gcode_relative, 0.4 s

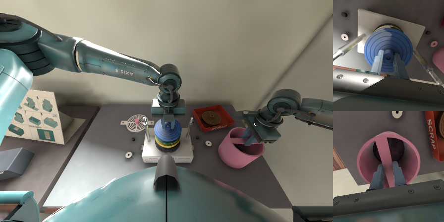R 345 -333 141, -1 0 -100, 100 0 -1, 20. L 380 -6 195, 0 0 -100, 0 -100 0, 24. Base. Head 0 46. Camera 109 0 558, 70 0 -72, 0 -100 0

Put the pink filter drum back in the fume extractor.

T1 G91 G1 X0.5 Y5.3 Z31.3 A0.0 B0.0 C0.0 S0.6
T2 G91 G1 X-0.1 Y-0.1 Z2.4 A0.0 B0.0 C0.0 S42.9
